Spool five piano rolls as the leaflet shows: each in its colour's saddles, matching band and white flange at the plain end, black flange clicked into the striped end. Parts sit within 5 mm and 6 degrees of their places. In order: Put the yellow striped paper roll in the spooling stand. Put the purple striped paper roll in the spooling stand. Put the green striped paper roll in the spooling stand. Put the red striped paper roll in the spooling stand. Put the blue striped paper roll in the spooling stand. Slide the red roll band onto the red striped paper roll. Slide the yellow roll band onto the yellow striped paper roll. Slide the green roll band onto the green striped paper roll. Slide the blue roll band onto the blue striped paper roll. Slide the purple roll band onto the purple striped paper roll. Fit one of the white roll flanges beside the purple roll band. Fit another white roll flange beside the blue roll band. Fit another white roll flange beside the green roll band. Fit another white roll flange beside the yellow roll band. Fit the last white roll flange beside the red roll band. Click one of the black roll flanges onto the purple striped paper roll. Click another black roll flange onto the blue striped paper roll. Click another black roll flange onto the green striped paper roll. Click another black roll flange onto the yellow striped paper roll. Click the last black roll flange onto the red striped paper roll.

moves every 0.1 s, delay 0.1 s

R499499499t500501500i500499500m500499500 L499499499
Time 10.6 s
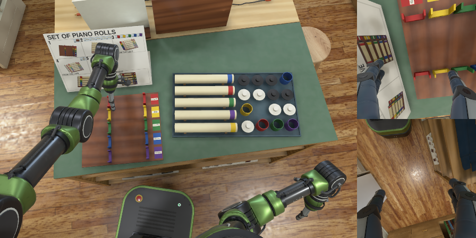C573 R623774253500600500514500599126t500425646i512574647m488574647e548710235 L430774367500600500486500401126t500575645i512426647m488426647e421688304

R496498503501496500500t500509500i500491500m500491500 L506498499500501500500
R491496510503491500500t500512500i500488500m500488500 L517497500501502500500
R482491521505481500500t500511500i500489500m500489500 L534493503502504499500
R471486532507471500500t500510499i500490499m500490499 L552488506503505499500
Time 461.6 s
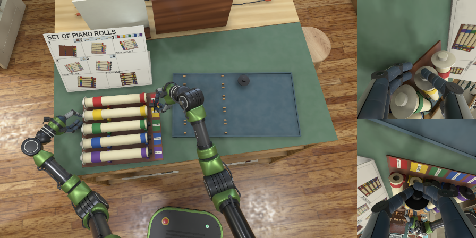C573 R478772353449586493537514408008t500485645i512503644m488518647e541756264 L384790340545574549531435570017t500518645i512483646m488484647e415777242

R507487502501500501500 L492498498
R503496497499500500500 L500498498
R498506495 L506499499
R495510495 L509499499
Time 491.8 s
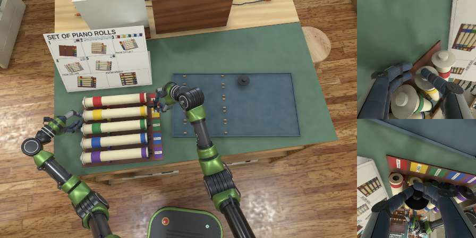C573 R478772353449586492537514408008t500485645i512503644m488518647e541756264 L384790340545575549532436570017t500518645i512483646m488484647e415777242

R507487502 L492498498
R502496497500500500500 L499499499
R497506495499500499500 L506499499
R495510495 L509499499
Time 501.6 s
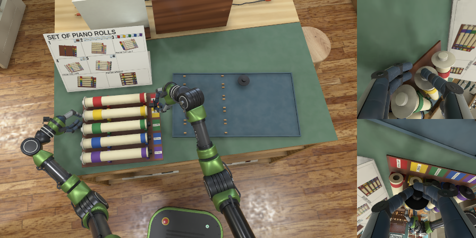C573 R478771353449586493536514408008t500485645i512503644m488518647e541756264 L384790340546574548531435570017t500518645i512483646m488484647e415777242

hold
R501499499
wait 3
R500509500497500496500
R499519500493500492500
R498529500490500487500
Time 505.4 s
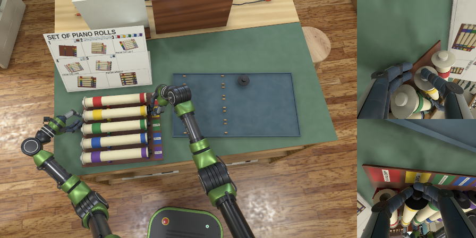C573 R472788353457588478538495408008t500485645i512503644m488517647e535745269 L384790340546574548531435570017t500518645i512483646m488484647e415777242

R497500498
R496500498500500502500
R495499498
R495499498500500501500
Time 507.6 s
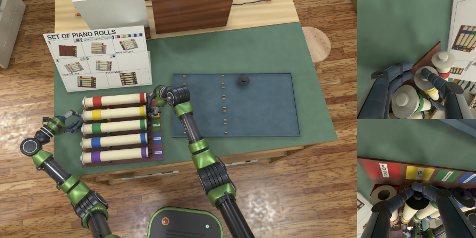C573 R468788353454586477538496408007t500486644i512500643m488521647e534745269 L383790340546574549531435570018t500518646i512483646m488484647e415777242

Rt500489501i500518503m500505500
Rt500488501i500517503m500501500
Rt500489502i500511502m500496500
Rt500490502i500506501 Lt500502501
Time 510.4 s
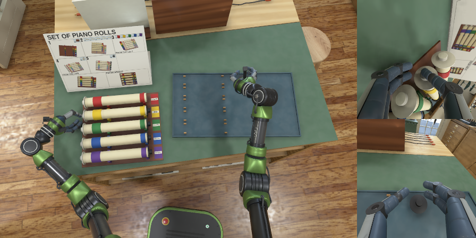C573 R576769391514555582597474501029t500477645i512522646m488522647e576762264 L384790340546574548531435570017t500518646i512483646m488484647e415777242

R507504498
hold
hold
hold
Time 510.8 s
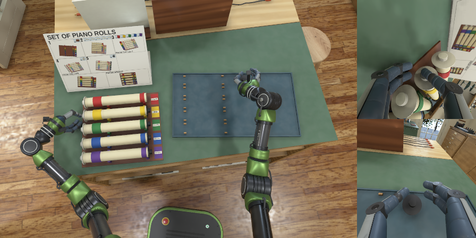C573 R580771391513551585596472502029t500477645i512522646m488522647e578763262 L384790340546574548531435570017t500518646i512483646m488484647e414777242

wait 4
R500510499
R500522499500499500500
R500533499
R501536499
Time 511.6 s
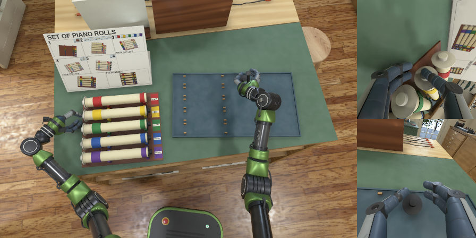C573 R579775391513551585596472503029t500477645i512522646m488522647e577765261 L384790340546574548531435570017t500518646i512483646m488484647e415777242

R501532498
R501525498t500504500i500496500m500495500
R501515498m500494500
Rt500504500i500495500
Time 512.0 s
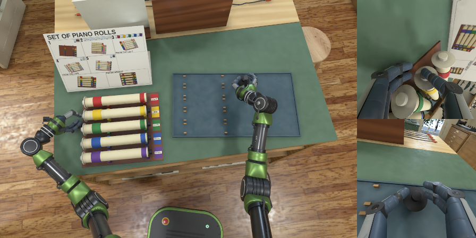C573 R580784391512551585596472503027t500477645i512521646m488521647e577766260 L384790340546574548531435570017t500518646i512483646m488484647e415777242

Rt500504500i500495500m500494499
Rt500504500i500495500m500494499
Rt500504500i500495500m500499499
Rt500499500i500495500
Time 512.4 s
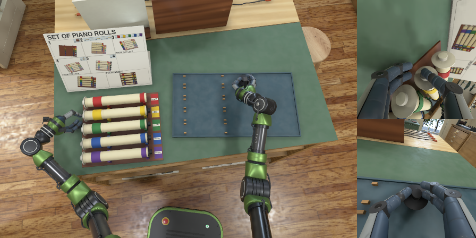C573 R580786391512551585596472503017t500482645i512515646m488517647e577767259 L384790340546574548531435570017t500518646i512483646m488484647e415777242

Rt500499500i500495500
Ri500495500m500499500
Ri500495500
Ri500495500m500499500
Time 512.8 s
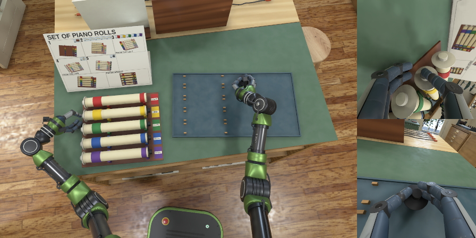C573 R580786391512551585596472503014t500482645i512510647m488517647e577767259 L384790340546574548531435570017t500518646i512483646m488484647e415777242

Rt500500501i500499500
Rt500505498i500498498m500495498
Rt500510496i500495497m500492497
R501499499t500512495i500492496m500489496
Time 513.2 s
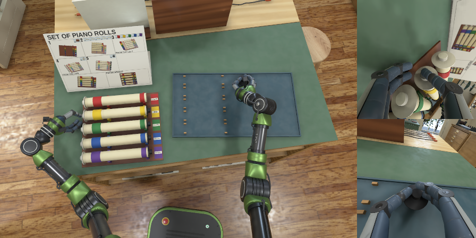C573 R580786391512551585596472503012t500483645i512506646m488517647e577767259 L384790340546574548531435570017t500518646i512483646m488484647e415777242

R501489499i500494497
R500476499t500505499i500499500m500491497
R497455500499501501500t500501500i500504502m500493498
R490442501498502503500
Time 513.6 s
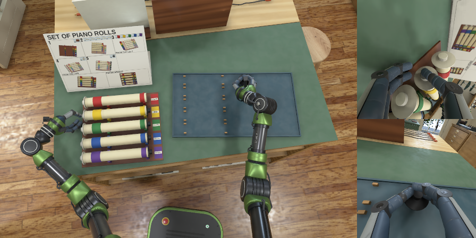C573 R580782391512551585596472503006t500486644i512500643m488518647e577765260 L384790340546574548531435570017t500518646i512483646m488484647e415777242

R470443502494505509500
R448456501489508517500t500503499i500501500
R430472496486511523500
R421486490484514527500t500504499i500499500m500493498
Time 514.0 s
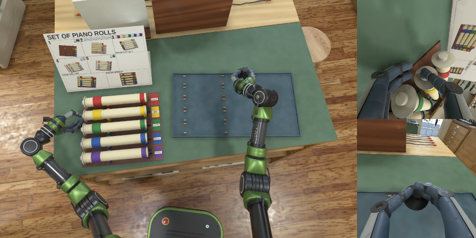C573 R569766392511559580599483499009t500485645i512504645m488517647e572759266 L384790340546574548531435570017t500518646i512483646m488484647e415777242

R418495484483515530500
R417498480483516531500t500505498m500492497
R417499476483517531500t500507498i500498499m500491497
R417500475482517531500t500508497i500497498m500490496 L500498500500501501500
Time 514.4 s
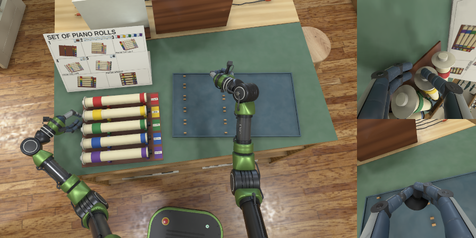C573 R546765388503573568598509485009t500485645i512503645m488517647e565758267 L384790340546574548531435570017t500518646i512483646m488484647e415777242

R418499474482518532500t500509497i500496498m500489496 L494498504498502502500
R418499474482518533500t500509496i500496498m500487495 L488497510495503504500
R419501473480518533500 L487497524489506507500
R420503472478518534500 L490495536484508510500
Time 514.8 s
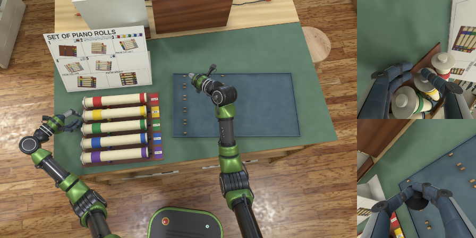C573 R520765380488584554585536462006t500486644i512500643m488518647e554759265 L382790341545576546533437570017t500518646i512483646m488484647e413774244

R423506470475518535500t500508497i500499500m500486495 L494494539483509510500
R427509468473518535500 L498494534485508510500
R436509469473516532500 L503494523489505507500
R446509472476513528500 L507495514493503505500
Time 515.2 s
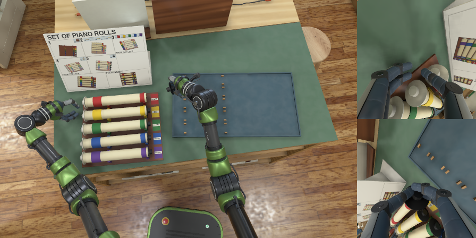C573 R494767371465587536558550436005t500487644i512498643m488518647e546760262 L379790352541587528545454576017t500518646i512483646m488484647e406758259

R461510481483509520500 L509496507
R475511490t500504499i500503501m500489496 L511498503
R486509496t500501500i500505502m500491497 L508498501
hold
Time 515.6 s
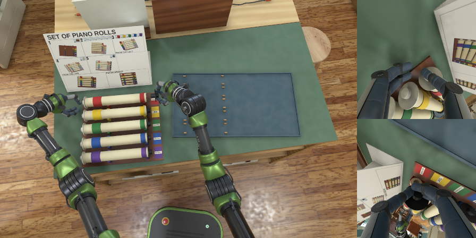C573 R478771364447582522537546419006t500486644i512499643m488518647e542762260 L381789356538590522549460578017t500518646i512483646m488484647e407754263

hold
Rt500503499m500493498
hold
hold
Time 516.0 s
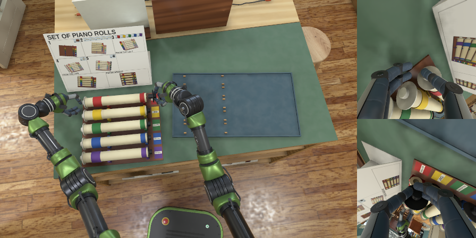C573 R477772364446582522537546419009t500484645i512503644m488517646e542762260 L382789356538590522549460578017t500518646i512483646m488484647e407754263

hold
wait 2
R500507502500501497500
R499516506500501494500
R497526510501501490500
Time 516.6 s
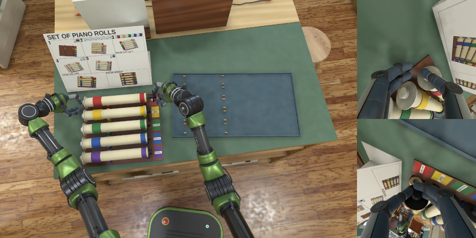C573 R477773364447582522537545419009t500484645i512503644m488517647e542762260 L382789356538590522549460578017t500518646i512483646m488484647e407754263

R496531512502501487500
R496529511502501488500
R496523508501501490500t500505498i500499500m500492497
R496514504t500506498i500498500m500491497
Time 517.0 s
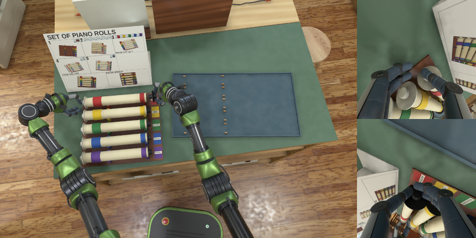C573 R476782368457587523541541419009t500484645i512503644m488517647e539758261 L382789356538590522549460578017t500518646i512483646m488484647e407754263

R494509501t500505499i500499500m500492498
Rt500503499i500501500m500493498
R497501499501501499500
hold
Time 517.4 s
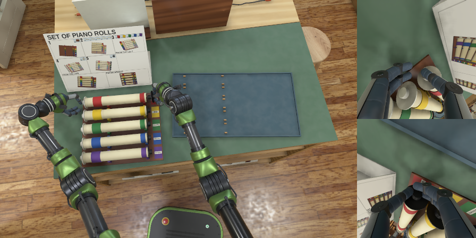C573 R474786369462589523543540419008t500485645i512502644m488517647e537756262 L382789356538590522549460578017t500518646i512483646m488484647e407754263

hold
R501499498500500500500
hold
hold
R500498499
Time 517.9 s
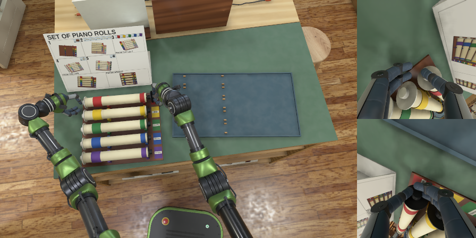C573 R474786369463590524543540419009t500484645i512503645m488517647e536756262 L382789356538590522549460578017t500518646i512483646m488484647e407754263

R498498499
R497498499
R496498498
R496499498
R496499498500500501500
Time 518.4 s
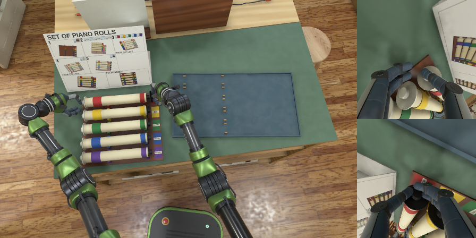C573 R473786369463590524543540419009t500484645i512503645m488517647e536755262 L382789356538590522549460578017t500518646i512483646m488484647e407754263

R498499498500500502500
R499499499500500503500
R499500499500500504500
R500500499500500504500
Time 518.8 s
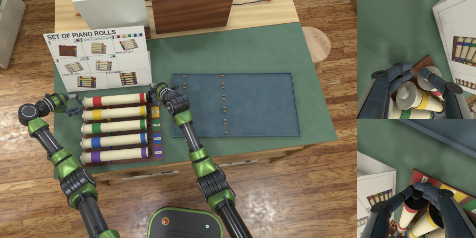C573 R471786369461589524542540419009t500485645i512503645m488517647e536755262 L382789356538590522549460578017t500518646i512483646m488484647e407754263

R500500499500500504500
R500500499500500504500
R500500499500500504500
R500500498500500504500
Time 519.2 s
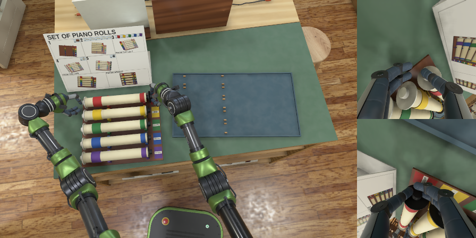C573 R471787369458588524541542419009t500485645i512503645m488517647e536756262 L382789356538590522549460578017t500518646i512483646m488484647e407754263

R499500498500500504500
R499500499500500504500
R498500499499500504500
R498500499499500504500
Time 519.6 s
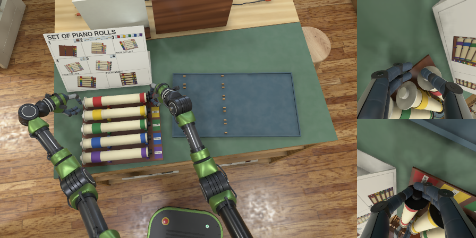C573 R471787369454586523539543419009t500485645i512503645m488517647e537757262 L382789356538590522549460578017t500518646i512483646m488484647e407754263

R498500498500500504500
R498500498500500504500
R497500498
R497499498500500502500
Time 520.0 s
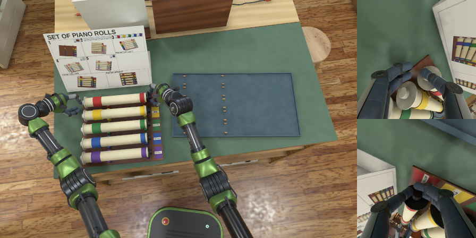C573 R470788369451584523537544418009t500485645i512503645m488517647e537757262 L382789356538590522549460578017t500518646i512483646m488484647e407754263

R496499498
R496499498
R495499498
R495498498
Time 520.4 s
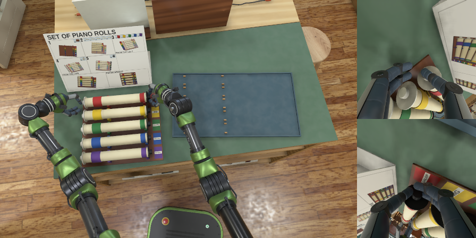C573 R468788369449583523536545418009t500485645i512503645m488517647e537757262 L382789356538590522549460578017t500518646i512483646m488484647e407754263

R495498498
R495498498t500504499i500499500m500490497
R496498498t500506498i500498499m500489496
Rt500507498i500497499m500488496 Lt500503500
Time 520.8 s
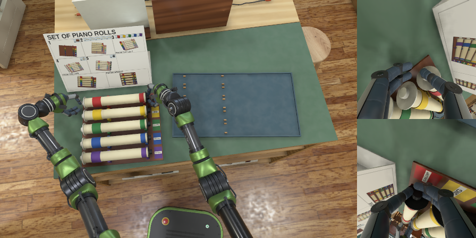C573 R467788369449583523537544418009t500485645i512503645m488518647e536756262 L382789356538590522549460578015t500516645i512483646m488484647e407754263

Rt500508497i500496498m500487495 L503499499
Rt500509497m500486495 Lt500504501
Ri500497499m500485495 Lt500505502
Rm500485494
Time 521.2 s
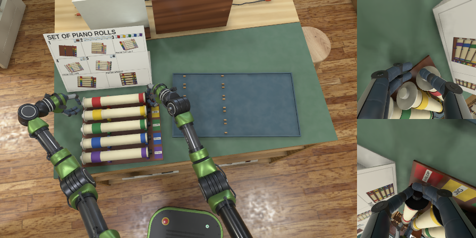C573 R466788369450583523537544418006t500486645i512499643m488518647e536756262 L381789356538590522549460578014t500515644i512483646m488484647e407754263

Lt500506502
R500498498 L503499499t500506502
Rt500506498m500488496 L502499499500501500500t500506502
R501499499t500502499m500496499 Lt500507502
Rt500499500i500501500m500501500
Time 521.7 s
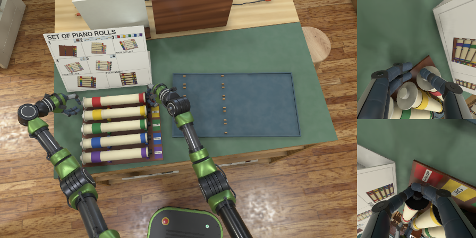C573 R467788369450583523537544418005t500487644i512498643m488518647e536756262 L381789356538590522549460578016t500516645i512483646m488484647e407754263

R500499499t500498500i500503500m500502500
Rt500496500i500504500m500503500
Rt500494501i500505501m500504500
Rt500489501i500517503m500506500
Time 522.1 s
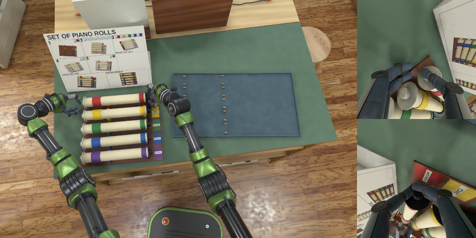C573 R467788369449583523536545418008t500486644i512500643m488521647e536756262 L381789356538590522549460578018t500519646i512483646m488484647e407754263

R500498498t500487502i500518503m500503500 Lt500504501
Rt500487502i500516503m500499500
Rt500487502
R500497498i500505501m500497500 L501498499
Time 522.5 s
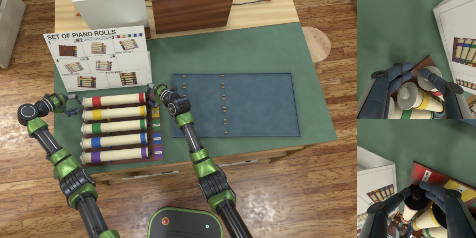C573 R467788369450583523536544418026t500478644i512518646m488524647e536756262 L381789356538590522549460578018t500518646i512483646m488484647e407754263

R506491499t500489502 L496494499t500503501
R512482500t500498501i500497500m500495499 L490489498
R516464500499500501500t500506500i500496500m500494499 L488476498
R517448498497499503500t500503499i500499500m500498499 L490467497t500498499
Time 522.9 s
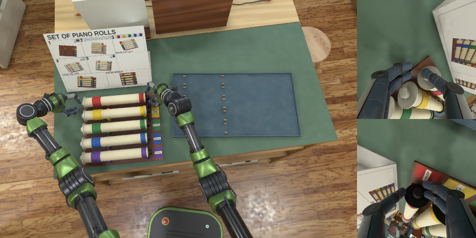C573 R468786369449583523536545418035t500470646i512521647m488522647e537757262 L380788356538590522549460577020t500521646i512483646m488484647e406752264

R520441490489498508500t500506498i500496499m500495499 L493465497t500497499
R523447481481496512500t500505500i500499500m500498500 L496471498
R521477474476497514500t500504500 L499482498
R514507471476499512500t500503501
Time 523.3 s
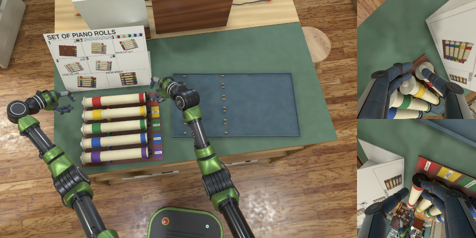C573 R474770367443581515535539415023t500477645i512517646m488517646e540755265 L377778356538590522549460577018t500519646i512483646m488484647e403748265

R508524475480500509500m500501500 L501495499
R504524481485501506500t500504499i500496499m500497499
R502515488491501504500t500503500i500499500m500500501
Rt500504499i500497499m500497500
